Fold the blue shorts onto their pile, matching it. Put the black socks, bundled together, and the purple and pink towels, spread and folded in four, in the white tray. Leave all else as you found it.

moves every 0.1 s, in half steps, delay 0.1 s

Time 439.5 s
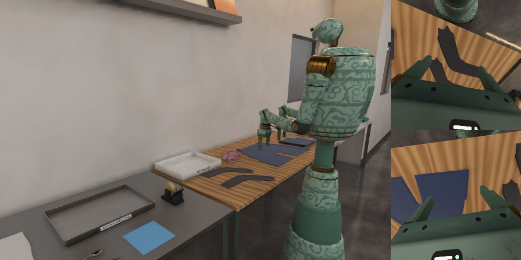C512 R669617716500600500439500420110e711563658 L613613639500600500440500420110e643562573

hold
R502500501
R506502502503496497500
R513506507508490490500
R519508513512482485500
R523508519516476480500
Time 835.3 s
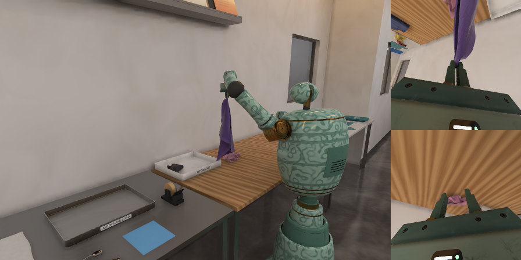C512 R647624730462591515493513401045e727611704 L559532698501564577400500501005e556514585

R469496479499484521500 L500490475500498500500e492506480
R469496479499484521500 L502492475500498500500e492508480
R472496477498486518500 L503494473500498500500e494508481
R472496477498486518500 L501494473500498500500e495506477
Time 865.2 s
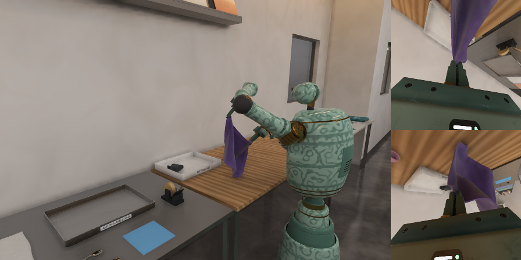C512 R600612677429568482526501403003e685630689 L554559635449578536463517409004e559531548

R537476498508488484500 L509522474491510495500
R537478498510488482500 L509522474491510495500
R537478496513488481500 L513522475490512492500
R537478496513488481500 L513522475490512492500
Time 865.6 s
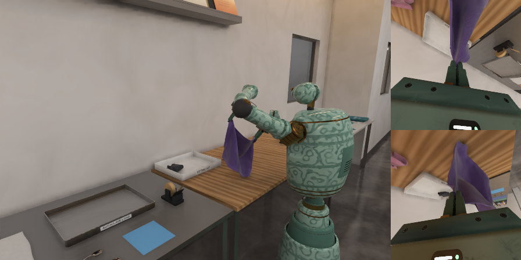C512 R608607677440578482534505406003e686618702 L556564629455582534456513411004e558534543

R539478499514488484500 L514524471489510494500
R539480497514488484500e504438542 L514524471491510495500
R537478496513488481500e501434539 L514524471489512494500
R537478496513488481500 L514524471490512492500
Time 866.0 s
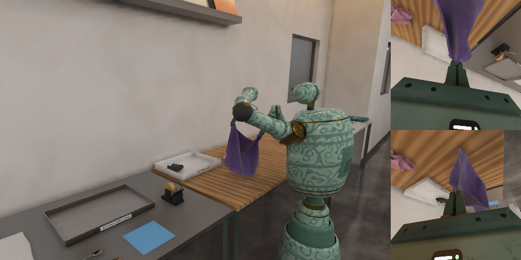C512 R616602676452587486543510410003e687604713 L559569623462587532449509415004e558538538

R537480496514488484500 L516524472490510492500
R538480494514488484500 L518524472489510494500e495522483
R538478494514488484500 L519524471489512494500
R538480494513488481500 L517526470489512494500
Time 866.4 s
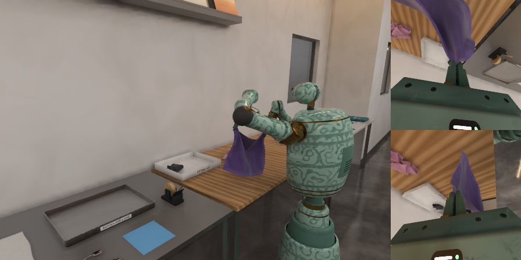C512 R625597675464593493552514416003e688588719 L563575616469591528442505419004e558543534

R536480494513488481500e507420517 L517524470492510493500
R537480492514488484500e506420513 L521524469490510492500
R537480492514488484500e504422506 L521526469489512494500
R537480492512490483500e506424502 L521526471489512494500
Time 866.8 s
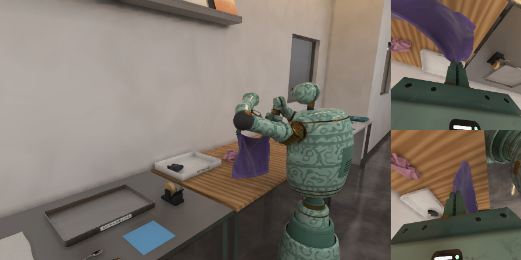C512 R633593674477597500561515422003e689571722 L567581610475594524436502424004e558547530

R537480492514490484500e507422498 L521526469490512492500
R533482490514488484500e503426492 L521524469491510495500
R527486490511490487500e503442492 L519520475493508495500
R519490494508494490500e501458492 L514514484495506496500
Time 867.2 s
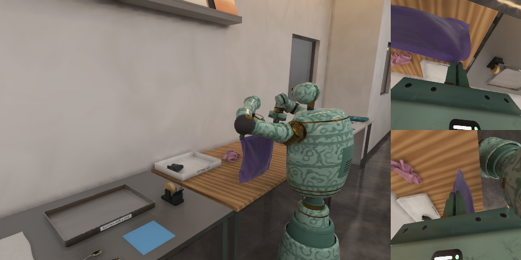C512 R640590671488599509568515428003e690555721 L571587604481596520430501429004e559551526

R511494498 L506506494496504499500
L501500498
hold
hold
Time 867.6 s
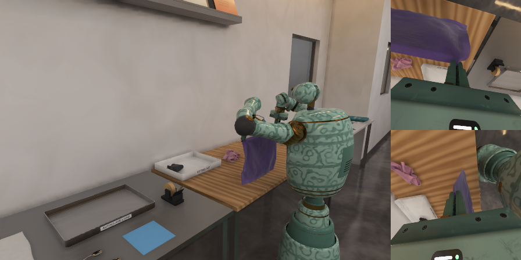C512 R641589671490599510569514429003e690553720 L572588603482597518429500430004e559551526

hold
hold
hold
hold
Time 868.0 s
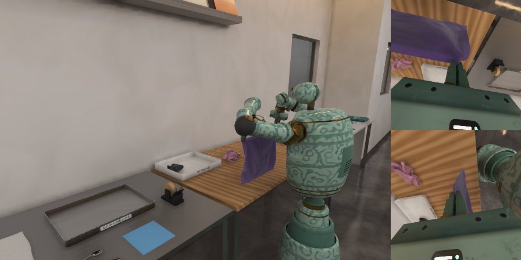C512 R641589671490599510569514429003e690553720 L572588603482597519429500430004e559551526

hold
hold
hold
hold
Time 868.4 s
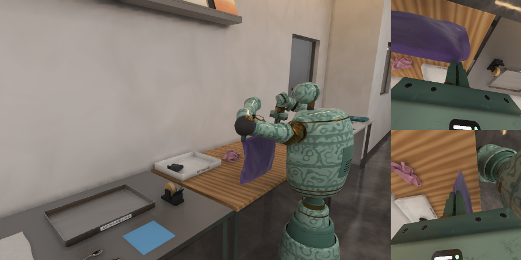C512 R641589671490599510569514429003e690553720 L572588603482597519429500430004e559551526

hold
hold
hold
hold
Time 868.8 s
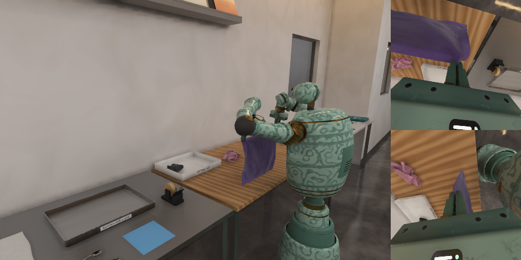C512 R641589671490599510569514429003e690553720 L572588603482597519429500430004e559551526

hold
hold
hold
hold
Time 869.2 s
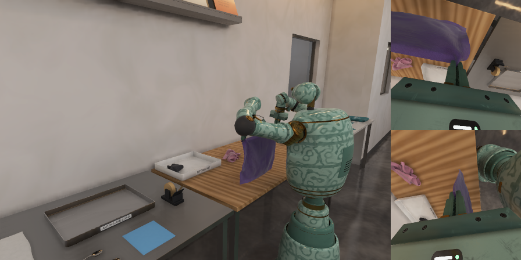C512 R641589671490599510569514429003e690553720 L572588603482597519429500430004e559551526

hold
hold
hold
hold
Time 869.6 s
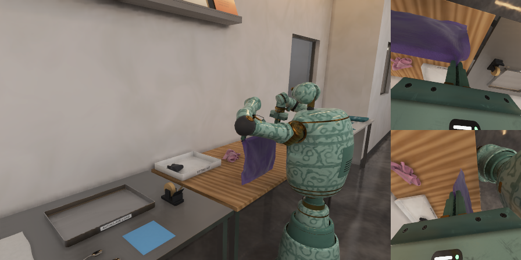C512 R641589671490599510569514429003e690553720 L572588603482597519429500430004e559551526

hold
hold
hold
hold
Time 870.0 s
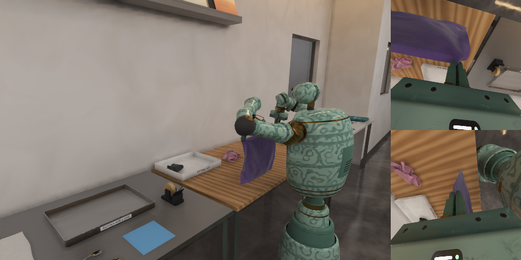C512 R641589671490599510569514429003e690553720 L572588603482597519429500430004e559551526

hold
hold
hold
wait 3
Le508484494
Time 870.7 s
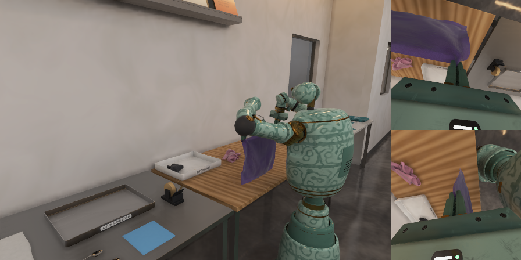C512 R641589671490599510569514429003e690553720 L572588603482597519429500430004e559551526

Le514474490
Le514474490
Le516472491
Le518470491
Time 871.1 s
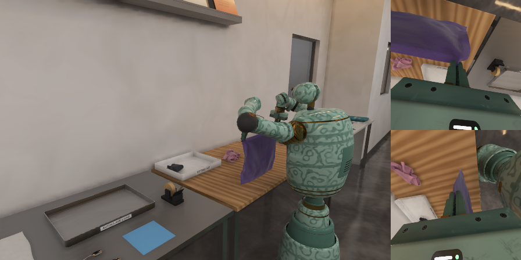C512 R641589671490599510569514429003e690553720 L572588603482597518429500430004e562545524

Le520468492
Le524462492
Le526460492
L501498498500500500500e530456494
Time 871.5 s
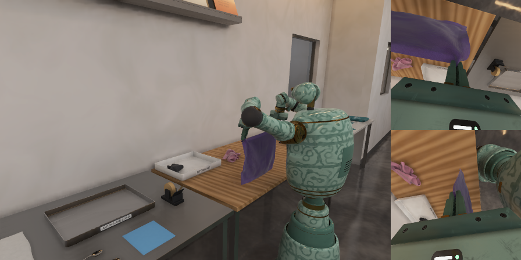C512 R641589671490599510569514429003e690553720 L572588603482597518429500430004e567538522

Le536450494
Le539448497
R494500494 L492498493e533466490
R479500480 L479498480e517506476
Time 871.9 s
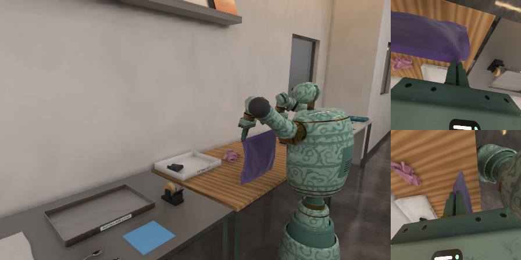C512 R641589671490599510569514429003e689553720 L571588602482597518429501430004e574528520

R463500461 L464500464
R448500448 L450502450
R446502443 L447504445
R449506446500498500500e429500460 L452506451
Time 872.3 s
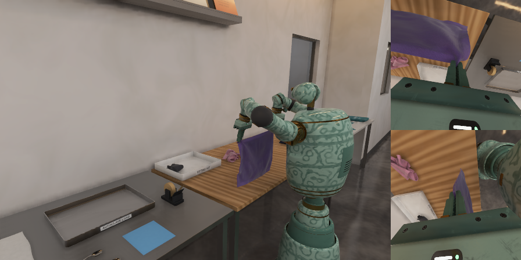C512 R630589661490599510569514429003e676550713 L562588593483597519429502430004e574543510

R457506455e442504465 L460508458
R464508464e455508471 L464508464
R471510468 L471510468
R479510476 L479512476e516508484
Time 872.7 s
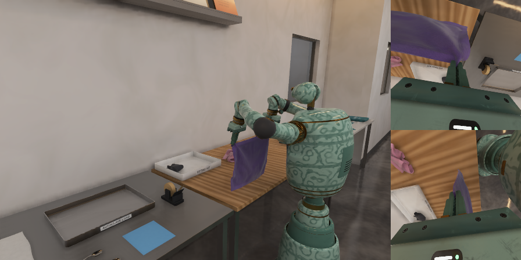C512 R622591652490599510570514430003e665551707 L553590585483597519429501429004e577549505

R484510484 L486512485499502502500
R492514493 L493514495
R498520506497500501500 L497520508497500501500
R499530521 L498532523498500499500
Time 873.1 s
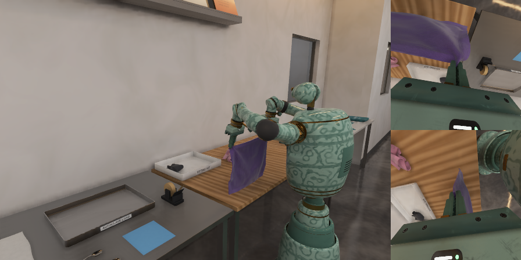C512 R620595651490599509570514429003e663554706 L551594583482597518429500430004e577551504

R496536535497498501500 L496540535498500499500
R492540540 L492544540498500499500
R489540537499500504500e517558519 L488540540498500499500
R486538533499500504500 L485538537
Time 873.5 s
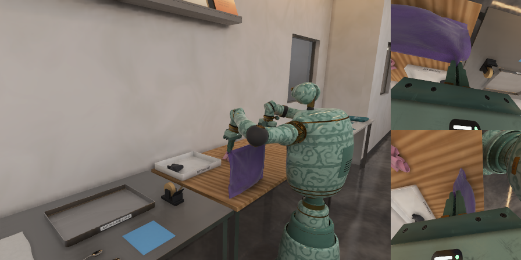C512 R618604659488599508570514430003e667566711 L549604592483597516429500430004e566564512

R482534532 L480536533498500499500
R480532531497500501500 L479532531
R478532533 L478532533498502499500
R476530532499500504500 L475530534498502499500
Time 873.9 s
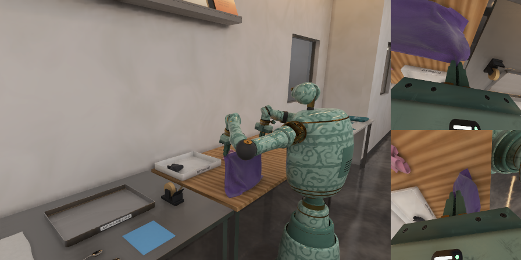C512 R613612666488599506569513429003e669576712 L544612599485598515429500430004e559581522

R474532531499498504500e508550496 L473530533498500499500
R473532529497498501500e505550493 L474532531498500499500
R473532529497500501500e503546492 L474534531
R474534527 L473534529498500499500
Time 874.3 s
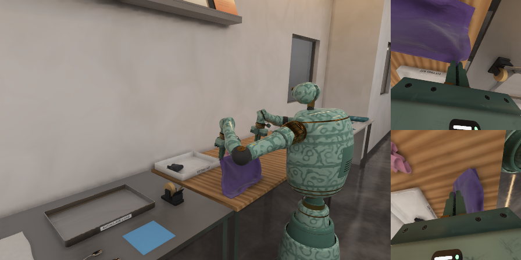C512 R607619673486599504570512429003e670586711 L538619606486598514429500430004e556590532

R475534527499500502500 L473532529
R476534526497500503500 L475534527
R476536526 L475534527500500500500
R474536525497498501500 L474536527499500497500
